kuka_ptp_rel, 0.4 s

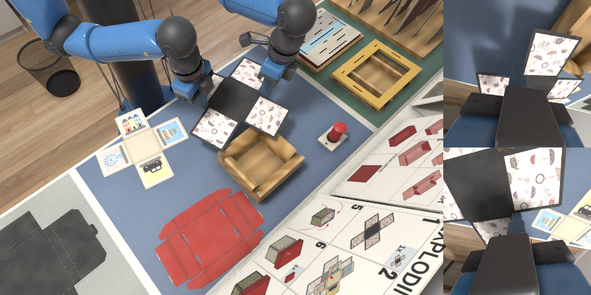R joints -27 0 113 5 -106 11, 398 -29 95, 6 13 -99, 31 -94 -10, 0. L joints -9 12 98 8 -113 30, 482 123 95, -7 -13 -99, 31 -95 10, 0. Torso joints 725. Base. Camera 759 -272 694, -34 29 -89, 66 75 -1

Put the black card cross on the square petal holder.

R: PTP_REL {A1 5.30, A2 7.85, A3 -9.29, A4 -1.13, A5 0.62, A6 2.88}
L: PTP_REL {A1 -2.54, A2 14.82, A3 -22.24, A4 -1.75, A5 6.77, A6 -7.59}
